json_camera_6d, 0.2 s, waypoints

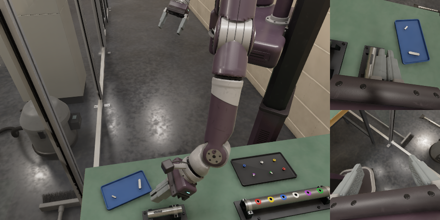R 23 -389 1109, -42 91 6, -84 -41 35, 94. L -24 244 658, -67 63 38, -17 -63 75, 5. Camera 693, 0 -76 -65
{"right": {"position": [0.023, -0.389, 1.109], "rotation": [-0.340, -0.091, -0.936, -0.842, -0.413, 0.346], "gripper": 0.094}, "left": {"position": [-0.024, 0.244, 0.658], "rotation": [-0.718, -0.442, -0.538, -0.174, -0.634, 0.753], "gripper": 0.005}}

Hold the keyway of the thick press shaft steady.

{"right": {"position": [0.023, -0.389, 1.109], "rotation": [-0.340, -0.091, -0.936, -0.842, -0.413, 0.346], "gripper": 0.094}, "left": {"position": [-0.022, 0.259, 0.645], "rotation": [-0.764, -0.396, -0.509, -0.175, -0.633, 0.755], "gripper": 0.000}}
